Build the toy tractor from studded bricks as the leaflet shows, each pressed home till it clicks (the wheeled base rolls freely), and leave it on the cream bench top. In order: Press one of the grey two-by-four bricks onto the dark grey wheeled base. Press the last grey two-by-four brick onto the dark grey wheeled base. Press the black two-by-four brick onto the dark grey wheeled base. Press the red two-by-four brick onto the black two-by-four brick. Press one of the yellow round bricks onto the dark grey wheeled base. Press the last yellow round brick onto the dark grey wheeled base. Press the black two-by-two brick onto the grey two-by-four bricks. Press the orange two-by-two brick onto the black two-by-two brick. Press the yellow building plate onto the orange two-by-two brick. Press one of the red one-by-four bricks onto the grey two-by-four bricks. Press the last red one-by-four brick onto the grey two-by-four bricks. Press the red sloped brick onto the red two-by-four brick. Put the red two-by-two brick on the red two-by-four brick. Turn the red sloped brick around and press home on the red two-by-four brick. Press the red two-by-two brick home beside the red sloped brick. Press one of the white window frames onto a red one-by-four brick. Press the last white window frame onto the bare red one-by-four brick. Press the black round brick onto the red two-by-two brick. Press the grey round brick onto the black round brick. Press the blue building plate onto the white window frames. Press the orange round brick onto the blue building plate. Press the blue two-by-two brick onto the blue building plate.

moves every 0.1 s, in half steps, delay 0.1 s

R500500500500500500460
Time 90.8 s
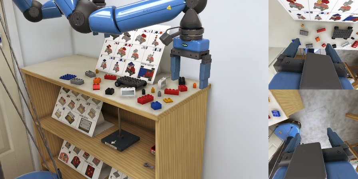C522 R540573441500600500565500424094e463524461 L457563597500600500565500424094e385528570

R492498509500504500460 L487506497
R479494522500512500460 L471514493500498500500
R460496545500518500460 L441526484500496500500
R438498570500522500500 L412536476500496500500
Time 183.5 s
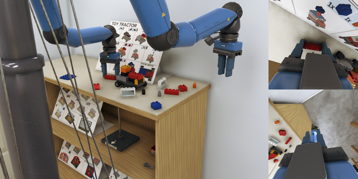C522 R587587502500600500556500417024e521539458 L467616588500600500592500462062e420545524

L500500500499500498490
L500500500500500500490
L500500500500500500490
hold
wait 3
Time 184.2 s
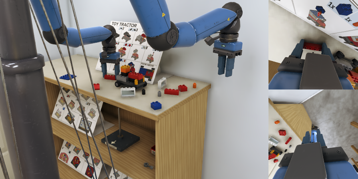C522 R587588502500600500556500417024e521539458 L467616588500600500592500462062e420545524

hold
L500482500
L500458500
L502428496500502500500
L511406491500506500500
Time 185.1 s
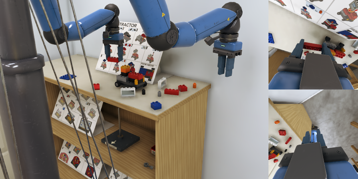C522 R587587502500600500556500417024e521539458 L475589582501600500588500452062e421545523

L579472441500526500500
L567496449500524500500
L542518466500516500500
L521532485499508498500
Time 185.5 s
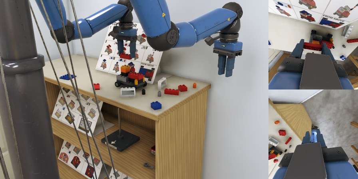C522 R587588502500600500556500417024e521539458 L490584571499600500578501438062e428544523

L507530496499504498500
L502518499
hold
L500502500
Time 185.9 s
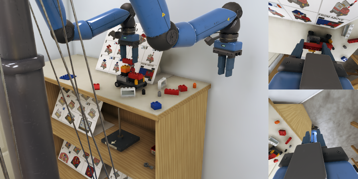C522 R587587503500600500556500417024e521539458 L492589569500600500576500435062e429544522

hold
hold
L501500497
L501504495498500501500
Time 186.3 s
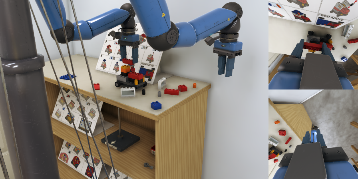C522 R587588502500600500556500417024e521539458 L493590569500600500576500435062e429544522

L502514496
L502524499
L500530500
L499530498
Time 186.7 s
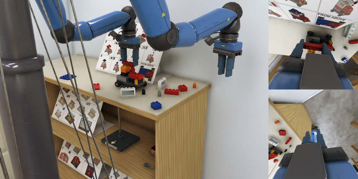C522 R587588502500600500556500417024e521539458 L493594568500600499576500435062e429544522

L499528498
L498528497
L499520498
L497512499
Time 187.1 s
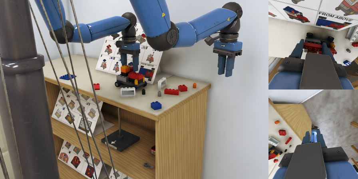C522 R587587502500600500556500417024e521539458 L493600568500600499576500435062e428544522

L497506499
L499504498
hold
L500502500
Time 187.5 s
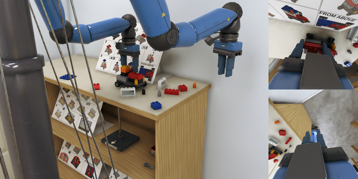C522 R587588502500600500556500417024e521539458 L493602568500600499576500435062e428544521

L500504500
hold
L500504500
L500506500
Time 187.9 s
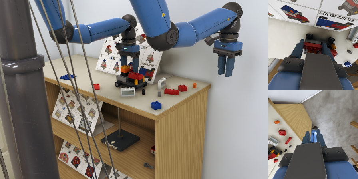C522 R587587502500600500556500417024e521539458 L493602568500600499576500435062e428544522

L500512500
L498518501
L498520501
L500520500
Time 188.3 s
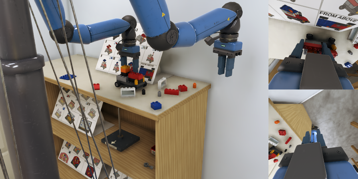C522 R587587502500600500556500417024e521539458 L493603568500600500576500435062e428544522

L500522500
L498520501
L498512501
L498504501
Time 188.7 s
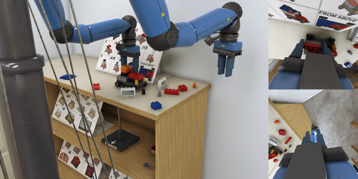C522 R587587502500600500556500417024e521539458 L493603568500600500576500435062e428544522

L497502499
hold
hold
hold
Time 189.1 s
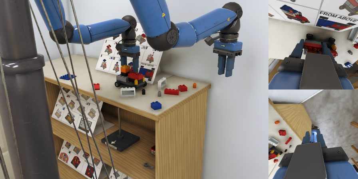C522 R587588503500600500556500417024e521539458 L493603568500600500576500435062e428544521

hold
hold
L500502500500500500510
hold
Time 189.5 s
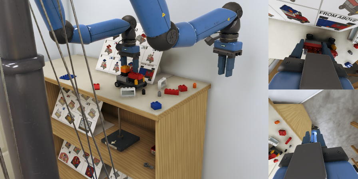C522 R587587502500600500556500417024e521539458 L493603568500600500576500435062e428544521

hold
hold
hold
hold
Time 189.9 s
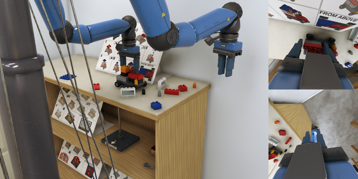C522 R587588502500600500556500417024e521539458 L493603568500600500576500435072e428544521

L500498500
L499482498
L500462500
L502442499
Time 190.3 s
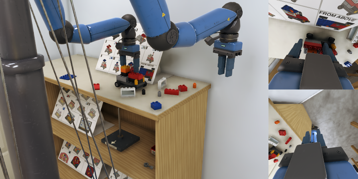C522 R587587502500600500556500417024e521539458 L493601568500600500576500435072e428544521

L503426498500498500507
L521432481500494500500
L547452461500488500500
L569474440498484501500
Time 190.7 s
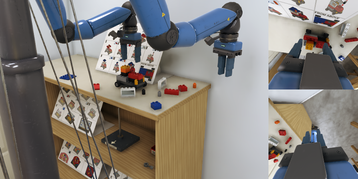C522 R587587502500600500556500417024e521539458 L495588566500600500577500436072e429544522

L586494426498480501500
L594510419500480500500
L594520419500480500500
L590530421499480498500
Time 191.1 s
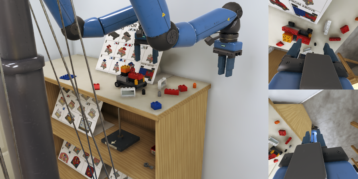C522 R587588502500600500556500417024e521539458 L515586549499600500586501449079e440541521

L590540424501480497500
L580554431499482498500
L569566440499484498500
L548566460499488498500
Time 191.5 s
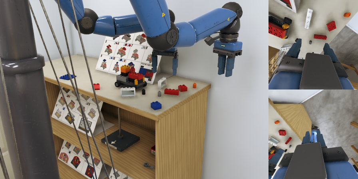C522 R587587502500600500556500417024e521539458 L533596533499600500593501462079e454534517

L526558478501494497500
L511544491501496497500
L502526499
L498512501
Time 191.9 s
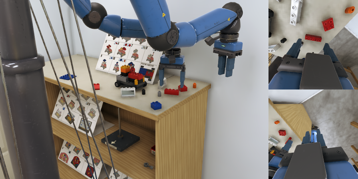C522 R587588502500600500556500417024e521539458 L539607528500600500594500467079e462529516

hold
hold
L501506502
L499514503
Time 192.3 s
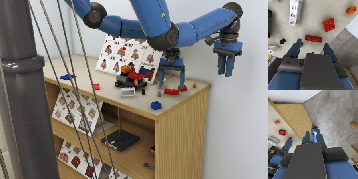C522 R587588502500600500556500417024e521539458 L539609528500600500595500467079e462529516

L499522503
L500524500
L500522500
L500518500500500500460
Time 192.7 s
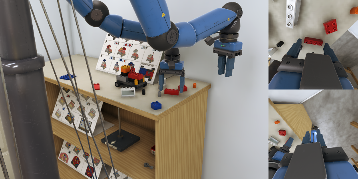C522 R587587502500600500556500417024e521539458 L539613528500600500595500467079e464527516

L500510500500500500460
L500504500500500500460
hold
L500500500500500500460
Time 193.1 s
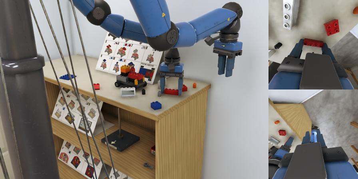C522 R587588502500600500556500417024e521539458 L539616528500600500595500467067e466526517

L500500500500500500490
L500500500500500500490
L499500498500500500490
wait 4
L500480500
L498458501
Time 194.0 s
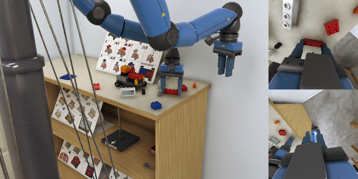C522 R587588502500600500556500417024e521539458 L539616528500600500595500467062e466526517

L493430504500502500500
L482412508500504500500
L458410520500510500500
L432418531499514503500
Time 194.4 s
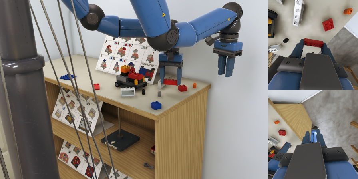C522 R587588502500600500556500417024e521539458 L538604529501600500594499466062e459532516

L412434540499516503500
L402450546501518502500
L397464550501518502500
L392474550499518503500
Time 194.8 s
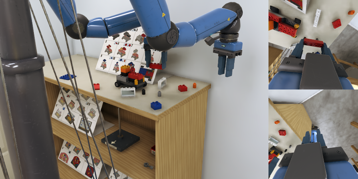C522 R587588502500600500556500417024e521539458 L520587537501600500589499455062e443540517

L392482550499518503500
L393490552501518502500
L399502549501518502500
L409514542501518502500
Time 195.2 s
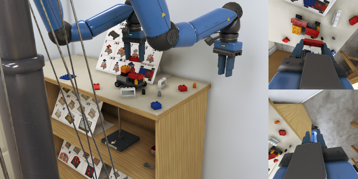C522 R587588502500600500556500417024e521539458 L496582549500600500582500443062e426545516

L436528529501514502500
L465534516500508500500
L486528508
L498518504
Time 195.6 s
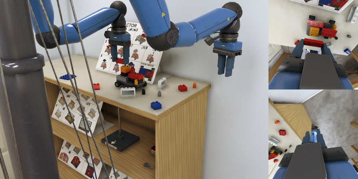C522 R587587502500600500556500417024e521539458 L482587555500600500576500435062e417547513

L500510500
hold
hold
hold
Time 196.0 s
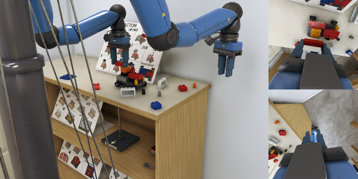C522 R587588502500600500556500417024e521539458 L482590555500600500576500435062e416547513

L502500499
L503504498
L502516499
L500526500
L499530498
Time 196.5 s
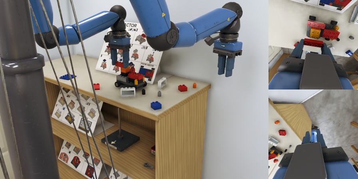C522 R587588502500600500556500417024e521539458 L482591555500600500576500435062e416547513

L500530500
L501528502
L501526502
L501520502
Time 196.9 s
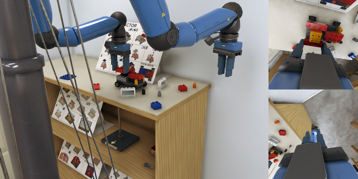C522 R587587502500600500556500417024e521539458 L482598555500600500576500435062e415547512

L501512502
L500506500
hold
L500502500
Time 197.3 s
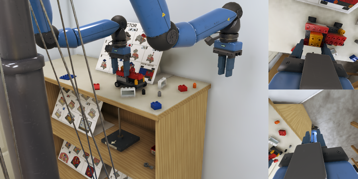C522 R587588502500600500556500417024e521539458 L482602556500600500576500435062e415547512

L500504500
hold
L500502500
L500504500
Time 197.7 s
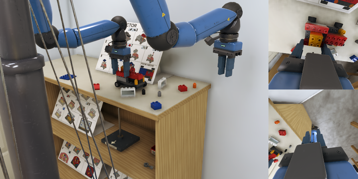C522 R587587502500600500556500417024e521539458 L482602556500600500576500435062e415547512

L500506500
L500512500
L500518500
L498520501
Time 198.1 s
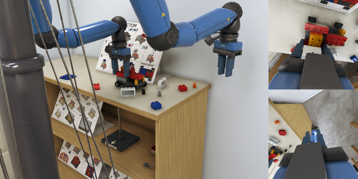C522 R587587502500600500556500417024e521539458 L482603556500600500576500435062e415547512

L498522501
hold
hold
L498512501
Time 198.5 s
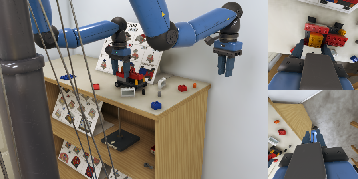C522 R587587502500600500556500417024e521539458 L482603555501600500576500435062e416547512

L498504501
L498502501
hold
hold
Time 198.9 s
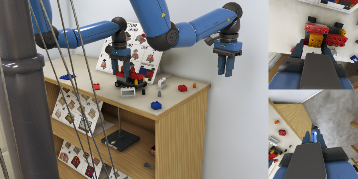C522 R587588503500600500556500417024e521539458 L482603556500600500576500435062e415547512

hold
hold
hold
L500502500500500500510
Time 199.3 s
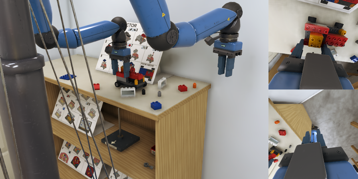C522 R587587502500600500556500417024e521539458 L482603556500600500576500435062e415547512

hold
hold
hold
hold
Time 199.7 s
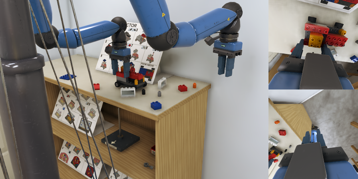C522 R587587502500600500556500417024e521539458 L482603556500600500576500435065e415547512

hold
hold
L499486498
L500464500
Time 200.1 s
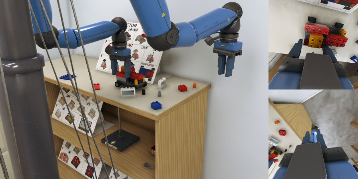C522 R587587502500600500556500417024e521539458 L482603556500600500576500435072e415547512

L498442501500498500500
L496424500500496500475
L478434499500480500500
L450460497501458502500
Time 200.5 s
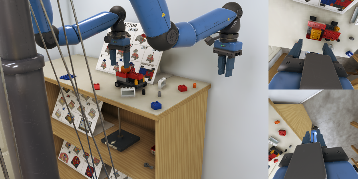C522 R587588502500600500556500417024e521539458 L481589556501600500578499437072e416547512

L419496497499440503500
L400526496498428501500
L400552496500428500500
L413574498500436500500
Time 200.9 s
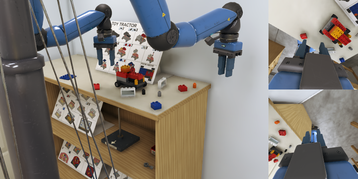C522 R587588502500600500556500417024e521539458 L463591555500600499598500480047e406547506

L441576498500454500500
L469566499501474502500
L488546500501488502500
L497528499500494500500
